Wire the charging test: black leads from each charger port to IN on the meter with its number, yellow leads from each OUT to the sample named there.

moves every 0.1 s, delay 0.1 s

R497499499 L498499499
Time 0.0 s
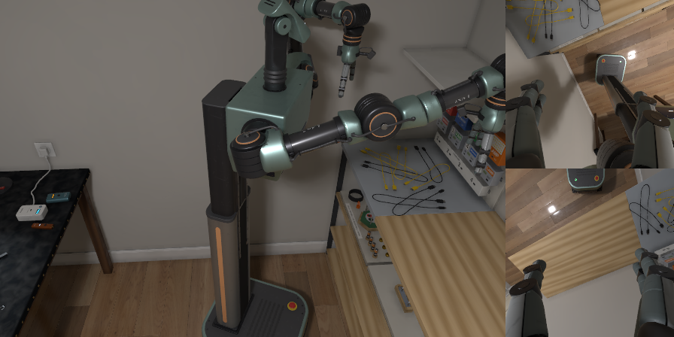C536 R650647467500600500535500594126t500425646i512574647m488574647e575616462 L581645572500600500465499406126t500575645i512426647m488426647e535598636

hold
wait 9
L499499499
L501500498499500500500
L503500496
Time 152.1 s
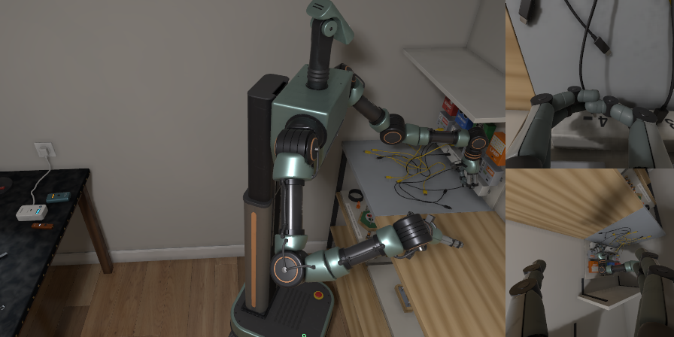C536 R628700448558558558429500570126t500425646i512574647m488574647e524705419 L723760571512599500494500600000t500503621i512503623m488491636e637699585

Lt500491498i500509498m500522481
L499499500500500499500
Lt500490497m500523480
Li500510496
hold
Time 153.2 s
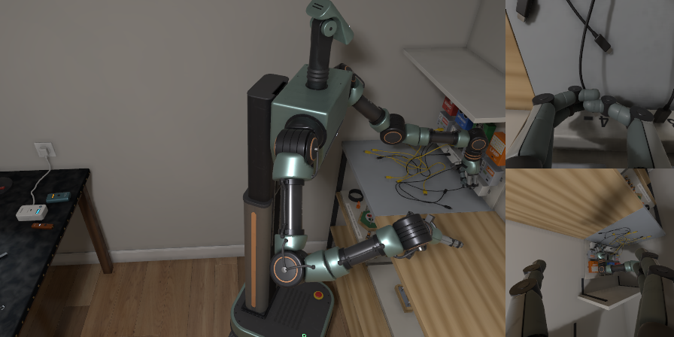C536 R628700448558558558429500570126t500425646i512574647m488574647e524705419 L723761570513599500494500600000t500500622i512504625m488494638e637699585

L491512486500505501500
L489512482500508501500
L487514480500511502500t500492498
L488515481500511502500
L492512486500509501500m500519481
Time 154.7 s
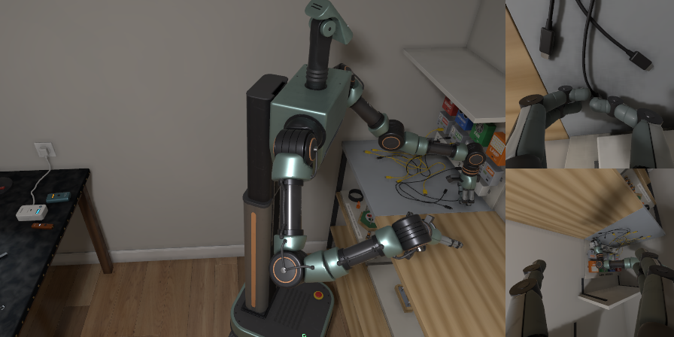C536 R627700447558557558429500570126t500425646i512574647m488574647e524705419 L717769557511599499514500599012t500513623i512486629m488481631e635701578

Lt500514508i500492502
Lt500514509i500495501
Lt500513510
Lt500513510
Lt500512510
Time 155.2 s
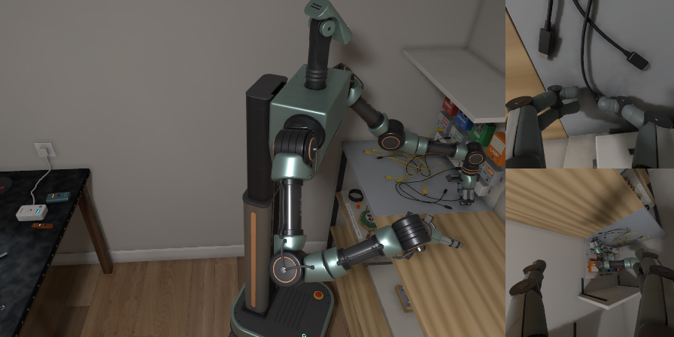C536 R627700447558557558429500570126t500425646i512574647m488574647e525705419 L717769558511599499514499599023t500521626i512480630m488480630e635701578

Lt500511510
hold
Lt500509509
hold
Lt500508508
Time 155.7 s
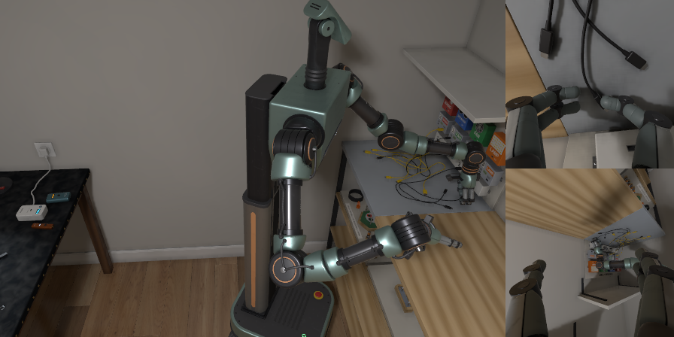C536 R627700447558557558429500570126t500425646i512574647m488574647e525705420 L717768558511599499514499599026t500523629i512480630m488480630e635701578

L498511502t500508508
L498507502499500501500t500507508
L498502502t500507508
L498495503499500500500
L499489503t500505506
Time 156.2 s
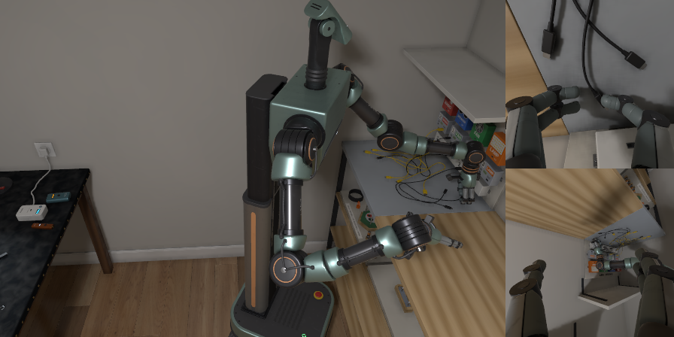C536 R627700447558558558429500570126t500425646i512574647m488574647e525705420 L717767558511599499514499599029t500526634i512480630m488480630e634703579

L499490502t500502503
L498493502499500500500t500495496
Lt500493493
L499498501
Lt500497496
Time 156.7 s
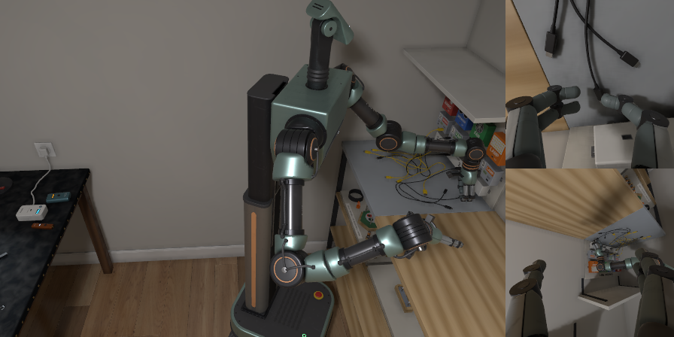C536 R627700448558558558429500570126t500425646i512574647m488574647e524705419 L717764558512599498514500599025t500522631i512480630m488480630e633703580

hold
hold
hold
hold
hold
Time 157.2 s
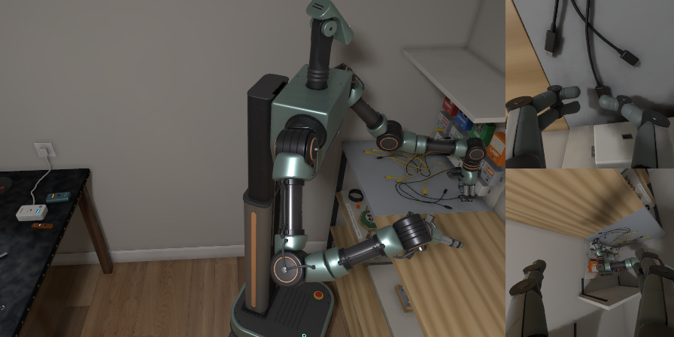C536 R628700448558558558429500570126t500425646i512574647m488574647e524705419 L717764558512599498514500599024t500521629i512480630m488480630e633703580

hold
hold
hold
hold
hold
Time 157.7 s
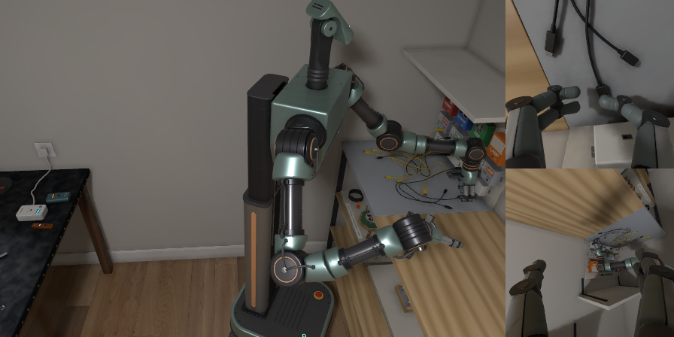C536 R628700448558558558429500570126t500425646i512574647m488574647e524705419 L717764558511599498514500599024t500521629i512480630m488480630e633703580

hold
L499497503500495500500t500499500i500501500m500501500
L500494505500490500500
L500494507500483500500t500496498i500504499m500504499
L500496508499477500500t500498499i500502499m500502499
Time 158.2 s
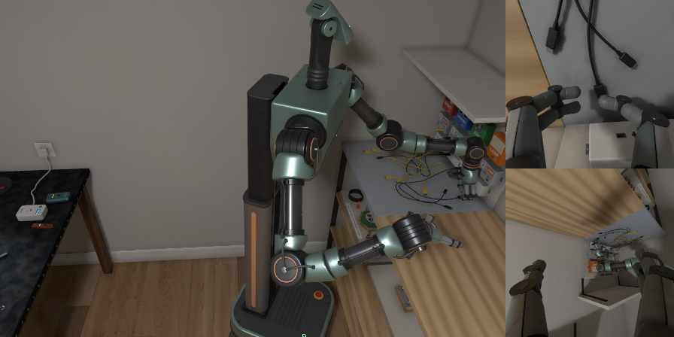C536 R627700448558558558429500570126t500425646i512574647m488574647e524705419 L717763560512599500496500600020t500519628i512482630m488482630e633703580

L500498508499476501500t500500501i500500501m500500501
L501498507500480501500i500499501m500499501
L501500506500485501500t500501501
L500502505500490500500
hold
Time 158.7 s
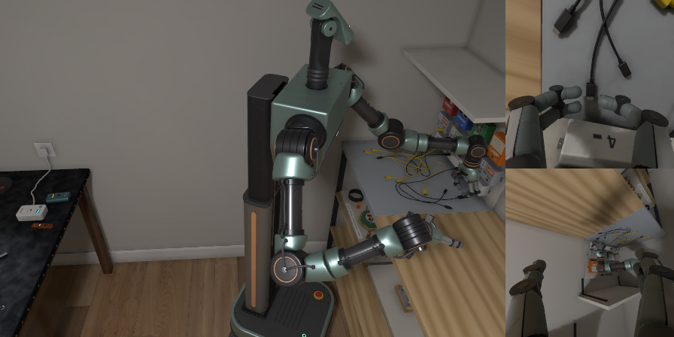C536 R628700448558558558429500570126t500425646i512574647m488574647e524705419 L718763563510599503468500595021t500520630i512482631m488482631e635702581

hold
L499499501500500500500
hold
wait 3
L498506500500501500500
L497513499500502500500
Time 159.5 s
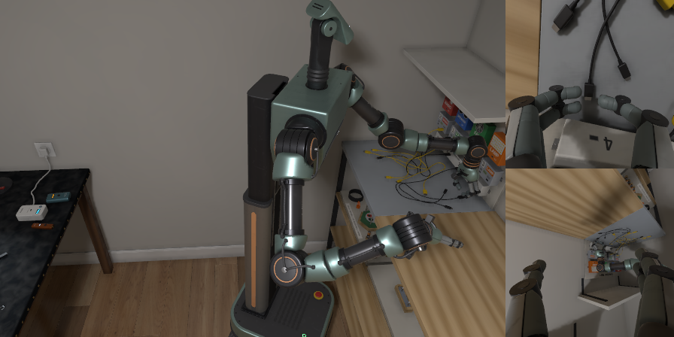C536 R627700448558558558429500570126t500425646i512574647m488574647e524705419 L718764563510599503468500595021t500520630i512482631m488482631e635702580

L497517499500502500500
L498515499500502499500
L499512499
L498508500
hold
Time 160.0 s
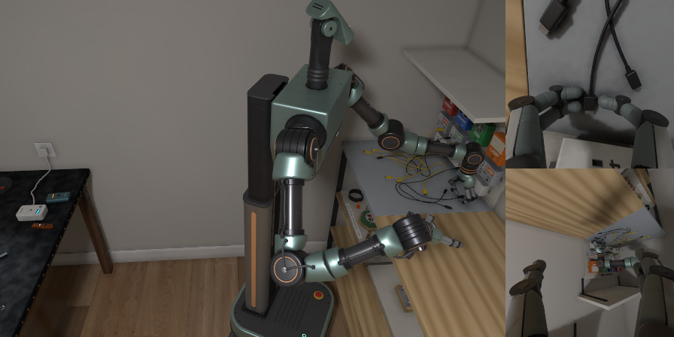C536 R627700448558558558429500570126t500425646i512574647m488574647e524705419 L718771563510599503471500596020t500520630i512482630m488482631e634702579

L498502501
Li500498501
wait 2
L499502501i500498502
L499503501t500496500i500502502m500504500
Lt500495500i500503501m500505500
Li500504501m500505500
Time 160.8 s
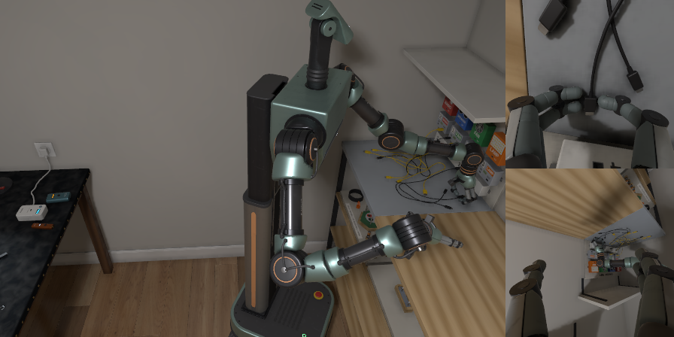C536 R627700447558558558429500570126t500425646i512574647m488574647e524705419 L718772562511599503471500596017t500518629i512483629m488483631e635701579

Lt500497501m500505500
Lt500502501i500503502m500500499
Lt500503500i500503501m500499499
L498503502500500501500i500504501
hold
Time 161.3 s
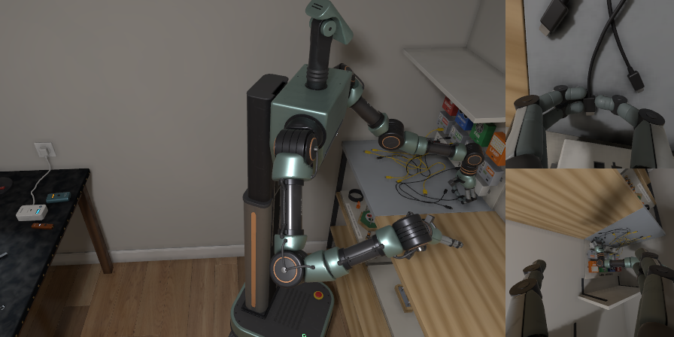C536 R627700447558558558429500570126t500425646i512574647m488574647e524705419 L718772562511599503471500596013t500517629i512488629m488485631e635701579

Li500503501
Li500503502
Li500503502
Li500503502
Lt500499500i500501501
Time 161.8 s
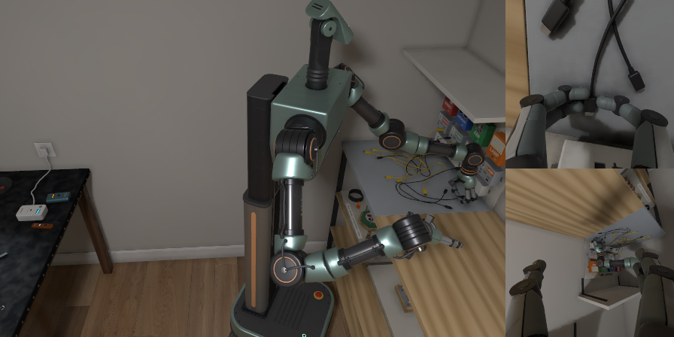C536 R627700447558558558429500570126t500425646i512574647m488574647e524705419 L718772562510599502471501596012t500518629i512493629m488485630e635701579

Lt500491496i500503498m500506497
Lt500484491i500509494m500512494
Lt500480487i500514491m500516491
Lt500481488i500514492
Li500515492m500515492
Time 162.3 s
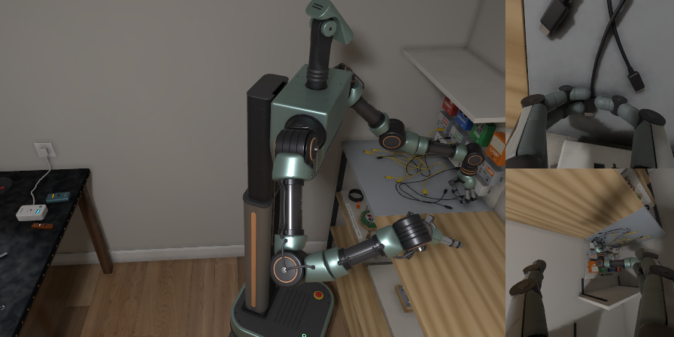C536 R627700447558558558429500570126t500425646i512574647m488574647e524705419 L718772562510599502471501596007t500515628i512493629m488487629e635701579

hold
Lt500481487i500516491m500516491
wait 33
L495491502
L492478503500501500500
L490463509500508499500
